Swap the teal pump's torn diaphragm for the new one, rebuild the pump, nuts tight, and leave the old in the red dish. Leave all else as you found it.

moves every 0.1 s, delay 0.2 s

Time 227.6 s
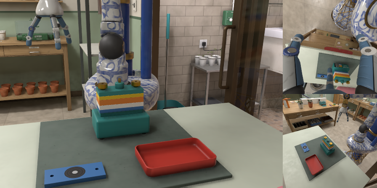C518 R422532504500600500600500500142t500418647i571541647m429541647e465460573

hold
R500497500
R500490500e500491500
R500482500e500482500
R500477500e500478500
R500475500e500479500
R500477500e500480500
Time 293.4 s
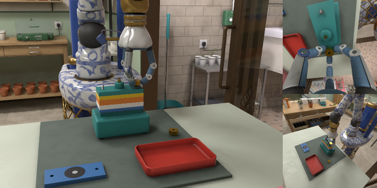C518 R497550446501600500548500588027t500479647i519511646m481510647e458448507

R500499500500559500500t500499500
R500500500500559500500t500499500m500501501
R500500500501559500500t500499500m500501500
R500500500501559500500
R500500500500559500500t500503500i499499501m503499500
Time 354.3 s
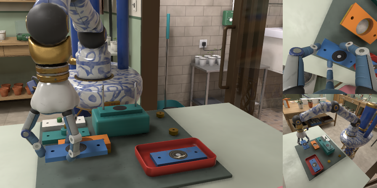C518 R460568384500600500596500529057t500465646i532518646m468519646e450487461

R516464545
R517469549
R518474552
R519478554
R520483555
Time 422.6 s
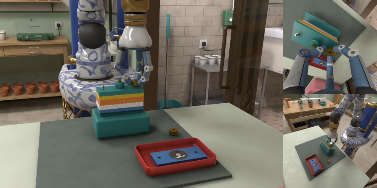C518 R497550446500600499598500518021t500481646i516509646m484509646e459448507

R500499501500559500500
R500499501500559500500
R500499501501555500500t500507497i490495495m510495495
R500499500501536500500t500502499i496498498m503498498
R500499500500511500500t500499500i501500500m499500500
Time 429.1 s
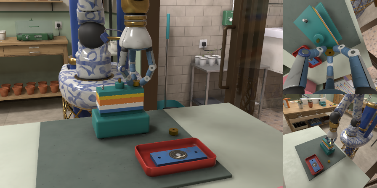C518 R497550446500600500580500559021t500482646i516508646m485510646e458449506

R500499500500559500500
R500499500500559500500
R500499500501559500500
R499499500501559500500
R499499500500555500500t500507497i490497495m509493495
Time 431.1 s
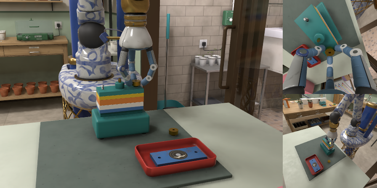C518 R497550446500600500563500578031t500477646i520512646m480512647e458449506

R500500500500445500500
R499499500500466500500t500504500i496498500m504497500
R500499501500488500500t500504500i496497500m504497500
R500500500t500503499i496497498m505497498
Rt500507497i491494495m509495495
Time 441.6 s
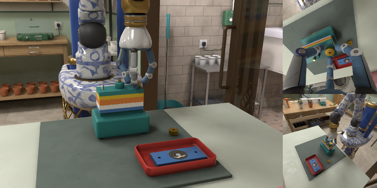C518 R497550446500600500582500443035t500474646i522512646m478514646e461448508

R509479496500502500500i501501500
R521487492500503500500
R533499487500505500500
R540516484500507500500
R542532483500509500500
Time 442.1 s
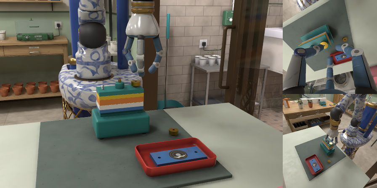C518 R503542444500600500580500440038t500473646i523513647m477513646e462448508

R537545485500510499500
R528553489500510499500
R517551494499508499500
R509545497499506499500
R503532499499504499500
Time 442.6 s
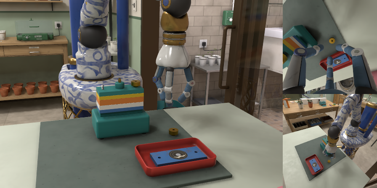C518 R522563436499600501569501427038t500473646i523513647m477514646e475460491

R500520499499503500500
R499509500
hold
hold
hold
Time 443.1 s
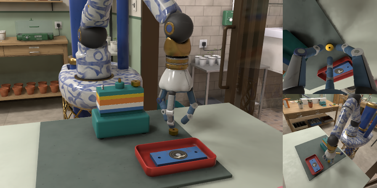C518 R524576436500600500564500424038t500473646i523513647m477514646e480466485

hold
R499504500
R499508500
R499513500
R500515500
R500512500
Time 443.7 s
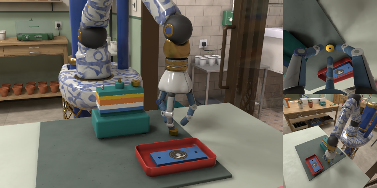C518 R524577436500600500564500424038t500473646i523513647m477514646e480466484

R500507500t500502500i498499500m502499500
Rt500508500i493496500m507496500
R500501500t500505500i497499500m502498500
Rt500504499i494497498m505497498
Rt500501500i498499500m501499500
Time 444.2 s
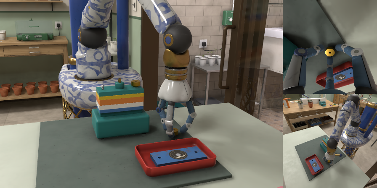C518 R524583436500600500565500424034t500475646i522512647m479513646e481468482

Rt500504500i496498500m503498500
Rt500503501m502499501
Rt500504500i496498500m503498500
Rt500501499i497498499m503499499
Rt500505497i493495496m507496496
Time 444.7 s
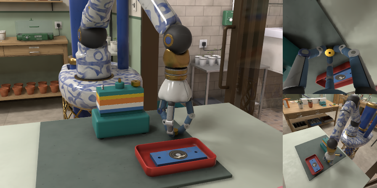C518 R524583436500600500565500424024t500480647i517510647m482510647e481469482

Rt500508495i489493493m512493493
Rt500509496i488493494
Ri489494494
Ri489495495m511494495
hold
hold
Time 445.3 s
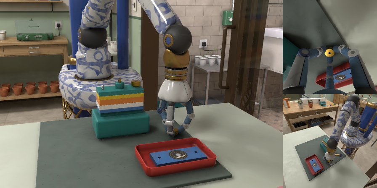C518 R524583436500600500565500424021t500481646i515508646m484509646e481469482

R500497500
R500493500
R499489500
R499486501
R500487500
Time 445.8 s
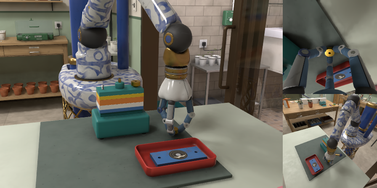C518 R524582436500600499565500424021t500482646i515509646m484509646e481468483

R500490500
R500494500
hold
hold
hold
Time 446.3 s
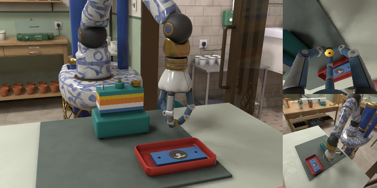C518 R524576436500600500564500424021t500482646i515509646m484509646e480465485

R500493500
R499483500501501500500
R496470501501504500500
R491458501500506500500
R481449502500508500500
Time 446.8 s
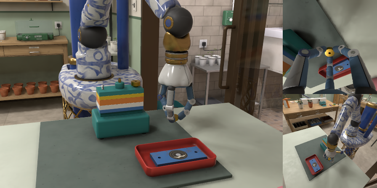C518 R523571436500600500563500423021t500482646i515509646m484509646e479464486

R470446502500509500500
R458453503500511500500
R448462504501512500500
R440474505501511500500
R437485505501510501500
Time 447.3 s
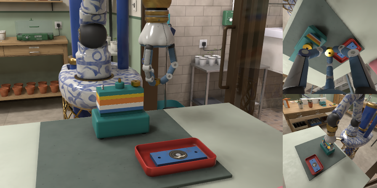C518 R508545437501600499549499413021t500482646i515509646m484509646e468453499

R441495504501509501500
R451503504501507501500
R466507503500505501500
R481507501
R492504500
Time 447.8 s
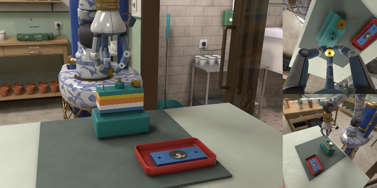C518 R478540439501600500534500406021t500482646i515509646m483509646e458447511

hold
R499500500
hold
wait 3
R501505501500501500500
R501510501500502500500
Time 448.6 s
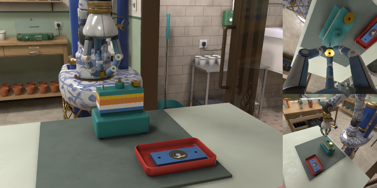C518 R474542439500600500533500406021t500482646i515509646m484509646e457447511

R500512501
R500512501
R500510500
R500507500
Ri489495495m511493494
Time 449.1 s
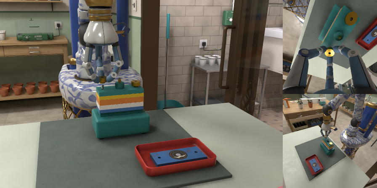C518 R474547439500600500531500405021t500482646i515509646m484509646e457448510

R500501501
hold
hold
R500501500m512493494
R500503500500504500500
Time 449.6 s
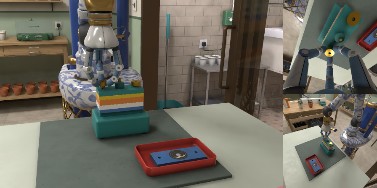C518 R475549439500600500531500405021t500482646i515509646m483509646e457448509

R500503500501525500500t500509496i488494494m513493493
R500501500501547500500
R500501500500557500500m513492493
R500501500500559500500
R500501501500560500500
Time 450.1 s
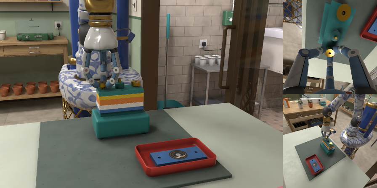C518 R475550439500600500495500400020t500482646i515509646m484509646e458448508

R500501501501560500500
R500501501501559500500
R500501501500559500500
R501501501500560500500
R501501501501560500500
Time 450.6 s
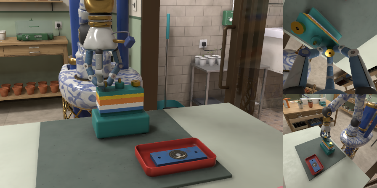C518 R474550439500600500408500461020t500482645i516509646m484510645e460448509

R501501501501559500500i486495494m511491494
R501501501500559500500
R501501501500560500500
R501501501501556500500t500506498i489497496m509493496
R501501501501536500500t500502500i496499499m503498499
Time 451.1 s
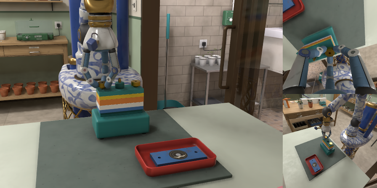C518 R474550439500600500425500566020t500482645i516509646m484510645e463448509

R501501500500511500500t500499500i501500500m500501500
R502501500500479500500i501501500m499501500
R501501500500454500500t500498500i501501500m498501500
R500500500500443500500i501501500m498501500
R500499501500441500500t500498500
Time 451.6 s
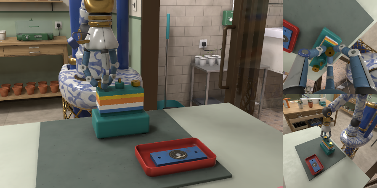C518 R474550439500600500457500590024t500480646i518510647m483510646e464448509

R500499500499441499500t500499499i501500499
R500499500500441499500
R500499500500441500500i501500500
R500499500499441500500t500499500m499501500
R500499500499441500500t500499501
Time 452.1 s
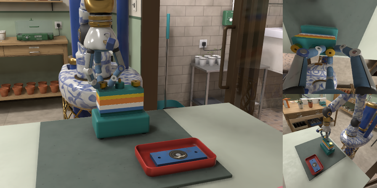C518 R475550439500600500400500502027t500479645i519511646m482511646e461448509

R500499500500441500500t500498501i501501500m498501500
R500499500500441500500m499500501
R500499500500441500500t500501501i498499500m501499501
R500499500500441500500t500504500i496498500m503498500
R500499500500445500500t500504500m504497500
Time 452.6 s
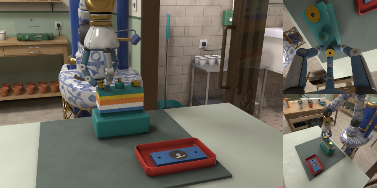C518 R475549439500600500445500416030t500477646i520511646m480512646e459448509

R500499500500465500500t500505500i496498500m505497500
R500500500500490500500t500504500i496498500
R500500500500521500500t500503499i496497498m505498498
R500500500501546500500t500506496i491494495m510495494
R500501500501557500500t500510495i486493492m513491492
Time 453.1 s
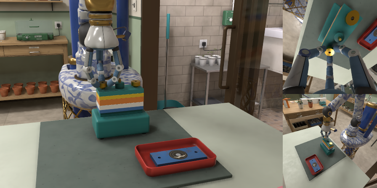C518 R475549439500600500528500404023t500481647i517510647m482510647e458448509

R500500500500559500500e500500501
R500499501500559500500t500509496
R500499501500559500500
R500500501500559500500
R500499501500559500500
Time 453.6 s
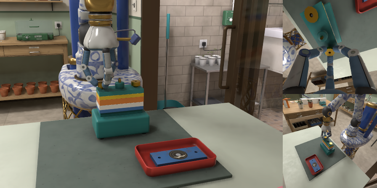C518 R474549439500600500434500425021t500482646i516509646m484510646e459448509

R500499501501559500500
R501500501501559500500
R501500501500559500500
R501499501500559500500
R501499501500559500500i486495493m511490493
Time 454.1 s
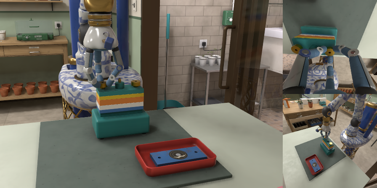C518 R474549439500600501404500527021t500482646i516509646m484510646e461448509

R501500501501555500500t500506497i489496495m508492495
R501499500501536500500t500502499i496499499m503497499
R501499500500511500500t500499500i501500500m500501500
R501500500499479500500i501501500m499501500
R501500500500454500500t500498500i501501500m498501500
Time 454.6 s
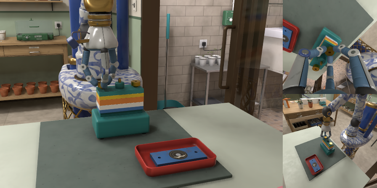C518 R474549439500600500468500595021t500481646i517509646m484510646e463448510

R501500500500443500500t500498500i501501500m497501500
R500500500500441500500t500498500i502501500m498501500
R500499501499441500500
R500500500499441500500i501500499
R499500500500441500500m499500500
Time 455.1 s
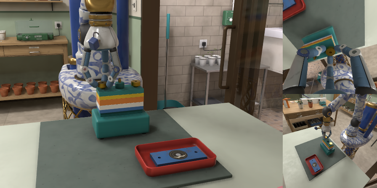C518 R475549439500600500411500545028t500479646i519511647m482512646e462448509

R500500500500441500500t500499500i501500500
R500500500500441499500m498500500
R500499500500441499500t500498500i501501500
R500499500500441500500i500501500
R500500500499441500500t500502500i498500500m502499500
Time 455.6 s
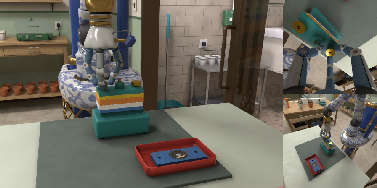C518 R475549439500600500421500439030t500477646i520511646m481512646e460448509

R500500500499441500500t500504500i497498500m504498500
R500500500500445500500i497498500
R500500500500466500500t500504500i496498500m504497500
R500500500500488500500t500504501m500500499
Rt500502501i496498501m499501500
